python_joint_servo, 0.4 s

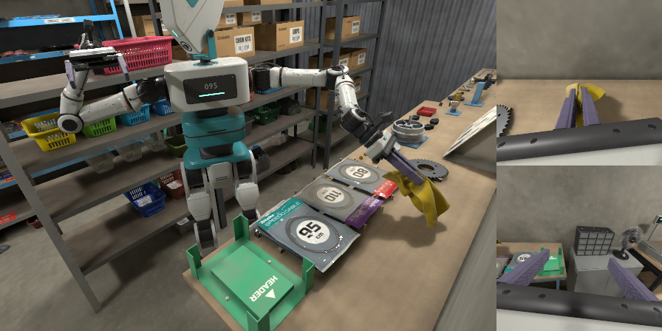R joints 16 74 65 141 -80 93 34, 336 -328 471, 93 22 -29, 23 -97 0, 128. L joints 93 58 -106 83 35 -61 -93, 671 526 145, 64 52 -56, 64 -77 1, 12. Torso joints 390. Base. Camera 1199 -107 610, -85 19 -50, 25 97 -7
right.servo_j([0.279, 1.295, 1.127, 2.455, -1.398, 1.629, 0.594])
right.gripper.move(0.128)
left.servo_j([1.618, 1.013, -1.848, 1.446, 0.615, -1.059, -1.623])
left.gripper.move(0.012)
torso.move(0.390)
base.move(0.000, 0.000, 0.000)

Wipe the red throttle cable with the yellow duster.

left.servo_j([1.580, 1.171, -1.842, 1.700, 0.539, -1.340, -1.403])
left.gripper.move(0.006)
